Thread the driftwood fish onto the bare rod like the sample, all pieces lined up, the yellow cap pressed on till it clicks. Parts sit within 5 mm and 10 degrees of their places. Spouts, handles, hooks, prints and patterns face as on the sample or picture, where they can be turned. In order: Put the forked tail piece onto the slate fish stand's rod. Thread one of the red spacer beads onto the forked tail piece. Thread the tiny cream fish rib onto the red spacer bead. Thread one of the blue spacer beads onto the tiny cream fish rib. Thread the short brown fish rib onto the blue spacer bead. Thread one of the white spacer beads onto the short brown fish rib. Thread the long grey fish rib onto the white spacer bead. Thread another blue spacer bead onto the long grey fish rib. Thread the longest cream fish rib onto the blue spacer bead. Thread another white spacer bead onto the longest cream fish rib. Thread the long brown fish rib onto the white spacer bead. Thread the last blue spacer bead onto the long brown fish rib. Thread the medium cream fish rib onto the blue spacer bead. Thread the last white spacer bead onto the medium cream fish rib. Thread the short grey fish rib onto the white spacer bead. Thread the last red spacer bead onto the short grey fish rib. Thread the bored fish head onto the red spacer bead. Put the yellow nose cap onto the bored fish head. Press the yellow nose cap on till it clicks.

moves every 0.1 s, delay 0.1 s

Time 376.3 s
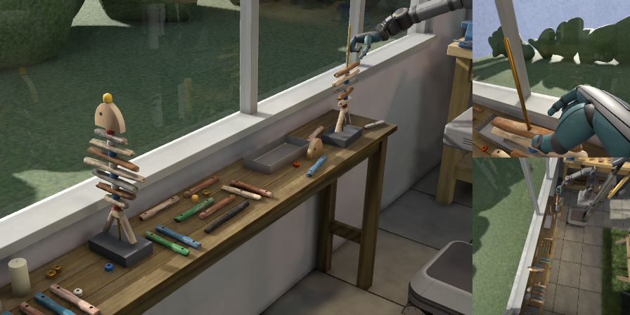C525 R611658807456566440419500559024t513514605i513565605m506536561e723605786

R540486464507506494500
R535496454507506494500
R527505449507506494500
R515513451506506494500
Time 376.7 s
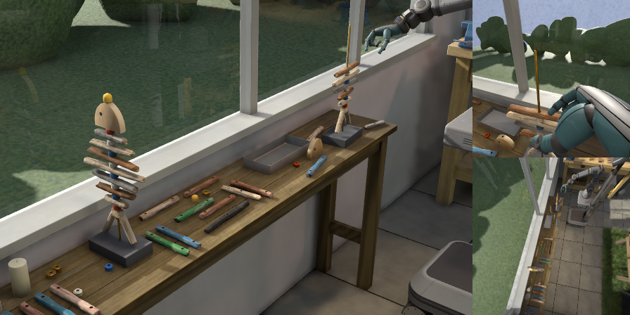C525 R624653797456573448423500564024t513514605i513565605m506536562e736604777

R504518457506505495500
R497518468504504496500
R494515478503503497500
R495509488
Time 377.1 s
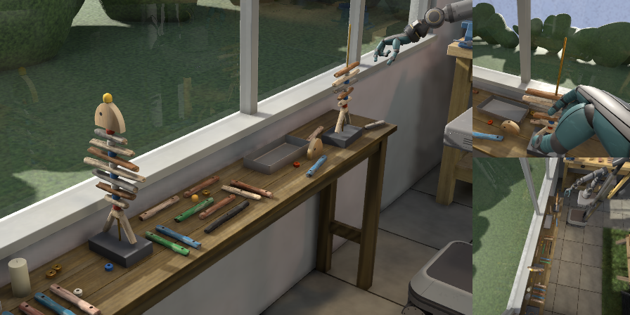C525 R627659781458579457428499569024t513514605i513565605m506536562e742605769

hold
hold
hold
hold
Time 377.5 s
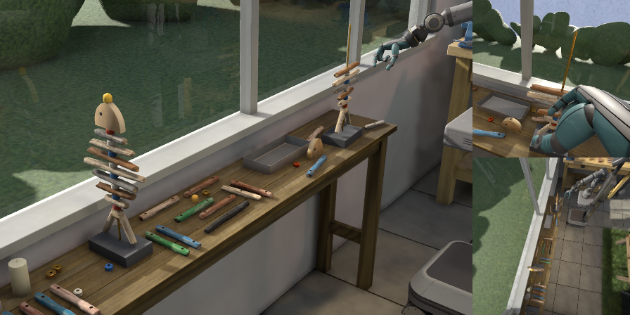C525 R626661778458581458429500570024t513514605i513565605m506536562e740605767

hold
R500500502
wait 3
B500501500
B500504500
R499500501 B500508500
